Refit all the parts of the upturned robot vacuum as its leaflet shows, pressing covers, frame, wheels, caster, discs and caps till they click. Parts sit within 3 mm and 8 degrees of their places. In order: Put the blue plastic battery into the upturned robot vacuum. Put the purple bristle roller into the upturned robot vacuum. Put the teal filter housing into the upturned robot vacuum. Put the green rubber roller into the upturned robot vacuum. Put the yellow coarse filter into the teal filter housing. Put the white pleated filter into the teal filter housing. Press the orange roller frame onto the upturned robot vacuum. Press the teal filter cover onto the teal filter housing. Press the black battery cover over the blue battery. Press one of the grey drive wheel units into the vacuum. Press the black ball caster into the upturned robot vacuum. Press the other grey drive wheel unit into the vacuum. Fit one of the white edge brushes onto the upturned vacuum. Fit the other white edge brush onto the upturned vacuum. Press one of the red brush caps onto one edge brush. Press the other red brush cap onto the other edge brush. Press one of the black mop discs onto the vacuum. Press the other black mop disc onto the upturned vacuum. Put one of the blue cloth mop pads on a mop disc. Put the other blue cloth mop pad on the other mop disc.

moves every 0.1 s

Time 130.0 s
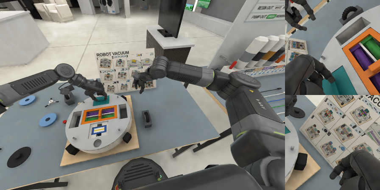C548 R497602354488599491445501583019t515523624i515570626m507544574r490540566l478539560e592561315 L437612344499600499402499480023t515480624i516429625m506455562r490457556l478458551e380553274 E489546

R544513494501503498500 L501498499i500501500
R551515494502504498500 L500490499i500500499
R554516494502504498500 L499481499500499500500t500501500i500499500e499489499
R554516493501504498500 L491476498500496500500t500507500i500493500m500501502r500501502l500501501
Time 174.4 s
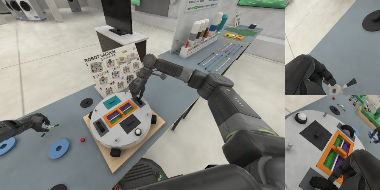C548 R494608343498600499428498431008t516531624i515562626m507545563r490543556l478542551e575566322 L376622305500600500537500407009t515469624i516434625m507455562r490457556l478458551e363552209 E489546

R516478500500511500500t499490500i499512499m500497504r500499502 L556479506500527500500
R528484500500518500500t499492500i499509500m500499504r500498506l501498505 L555479506500527499500
R536490500500523500500t499496500m499498508r500499504l501499503 L555479506500527499500
R540494500500526500500m499500506l501499506e550494477 L555479505500527500500
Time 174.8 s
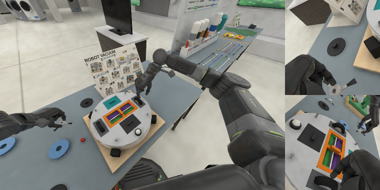C548 R504602344498600500414498449021t515522624i515572625m507543568r490541561l479540555e588563318 L399614308500600500499500400009t515469624i516434625m507455562r490457556l478458551e363552214 E489546

R541496499499528500500m500500506r500498503e551493472 L555480505500527500500
R541496499499528500500i500499500m500500502r500498503l500499504e547493470 L555480506500527499500e499497532
R541497500500527500500m500500502r500499503e542494468 L554480506500526499500
R541496501500527500500r500500502e539492466 L554481506500527500500
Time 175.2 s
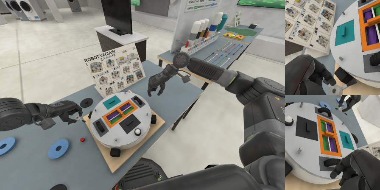C548 R521600344498600500401498487020t515522624i515572625m506543573r490539564l478539559e608560305 L421606310500600500461500408009t515469624i516434625m507455562r490457556l478458551e362551227 E489546

R541496500500527500500m500501501 L554485505499527500500
R540497500500527499500r500501501 L554489506499526499500
R540496500500527499500r500501501 L554494506500526499500
R540496500499528500500 L555498506500527499500t503484495i501515496
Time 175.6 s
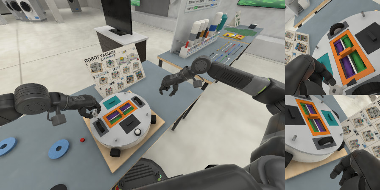C548 R538599344499600501404499527021t515522624i515572625m506544574r490540565l478539560e621557290 L444601312500600499428499430009t515469624i516434625m507455562r490457556l478458551e366550248 E489546

R540496500499528500500 L554500506500527499500
R540496500500527499500 L553501505500527499500
R540496500500527499500 L553501505500527499500
R539496500500527500500 L553501505501527499500e536503550
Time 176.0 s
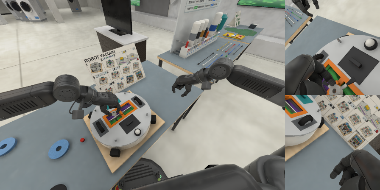C548 R555598344500600501422499563021t515522624i515572625m506544574r490540566l478539560e629553275 L467602315500600499407499464009t516469624i515434625m507455562r490457556l478458551e376552270 E489546

R538496500500527500500 L553501505501526500500
R537496500499526499500 L553502505500526500500
R533497500499523499500 L553501506500526499500
R526499500500519500500 L548501505500525499500
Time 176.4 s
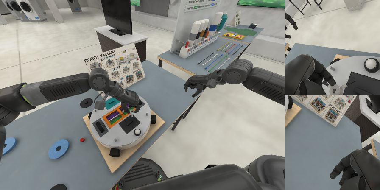C548 R570597344500600500451500587021t515522624i515572625m506544574r490540566l478539560e633550263 L490603317500600499400500501009t516469624i515434625m507455562r490457556l478458551e395555289 E489546

R519501500500514500500 L543501504501522499500e547505529
R512502499500509500500 L534503503501518500500t501484495
R505501499 L525504502500513500500
R500499499500501499500 L517504501500509499500
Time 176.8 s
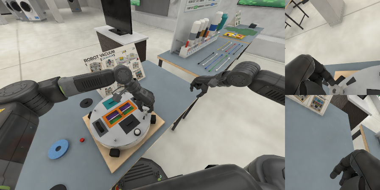C548 R576598344499600500464500593021t515522624i515572625m506544574r490540566l478539560e633549259 L505604318499600499404500529009t516469624i515434625m507455562r490457556l478458551e412557299 E489546

hold
hold
Lt500485495i503516495
hold
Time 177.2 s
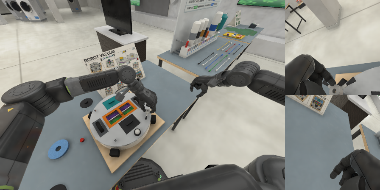C548 R576597344500600500464500593021t515522624i515572625m506544574r490540566l478539560e633549259 L507605319500600499405500532009t516469624i515434625m507455562r490457556l478458551e414558299 E489546

hold
hold
R498499499 L498500499
L497500499
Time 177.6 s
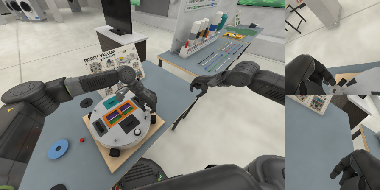C548 R576597344500600500464500593021t515522624i515572625m506544574r490540566l478539560e633549260 L507605319500600499405500532009t515469624i516434625m507455562r490457556l478458551e414558299 E489546

hold
hold
hold
L498503498500499500500
L498507497500498501500
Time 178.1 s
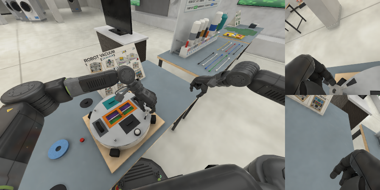C548 R576598344500600500464500593021t515522624i515572625m506544574r490540566l478539560e633549260 L506605319500600499405500532009t515469624i516434625m507455562r490457556l478458551e413558299 E489546

L498507498
L499505499501499500500
L499505500
L499506499
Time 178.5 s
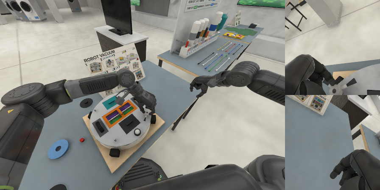C548 R576597344500600500464500593021t515522624i515572625m506544574r490540566l478539560e633549260 L506608318499600500405499530009t515469624i516434625m507455562r490457556l478458551e413560299 E489546

L499506499
L499506499
L499506500
L499505500
